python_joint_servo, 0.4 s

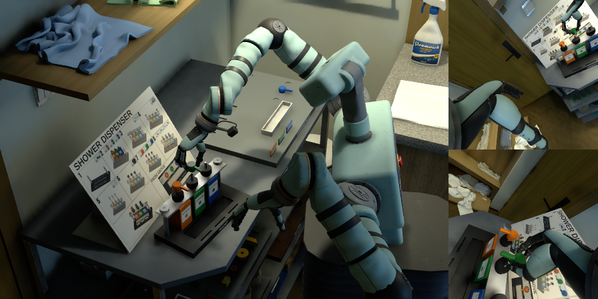R joints 140 46 -105 101 109 -53 69, 526 37 186, 1 0 -100, 83 55 0, 18, tips 16 25 104, 20 55 105, 4 55 104. L joints 130 131 -62 128 156 -120 72, 301 384 315, 0 0 -100, -100 0 0, 81, tips 13 10 103, 18 -89 104, 3 -90 105. Torso joints 159. Base. Camera 203 1410 1329, 13 -78 -61, -99 -15 -2
right.servo_j([2.438, 0.798, -1.833, 1.771, 1.911, -0.923, 1.198])
right.gripper.move(0.018)
right.move_thumb(0.016, 0.025, 0.104)
right.move_index(0.020, 0.055, 0.105)
right.move_middle(0.004, 0.055, 0.104)
left.servo_j([2.276, 2.294, -1.086, 2.236, 2.721, -2.097, 1.264])
left.gripper.move(0.081)
left.move_thumb(0.013, 0.010, 0.103)
left.move_index(0.018, -0.089, 0.104)
left.move_middle(0.003, -0.090, 0.105)
torso.move(0.159)
base.move(0.000, 0.000, 0.000)

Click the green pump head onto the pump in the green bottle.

right.servo_j([2.348, 0.819, -1.762, 1.731, 1.996, -0.906, 0.991])
right.gripper.move(0.004)
right.move_thumb(0.014, 0.047, 0.096)
right.move_index(0.018, 0.044, 0.101)
right.move_middle(0.005, 0.045, 0.100)
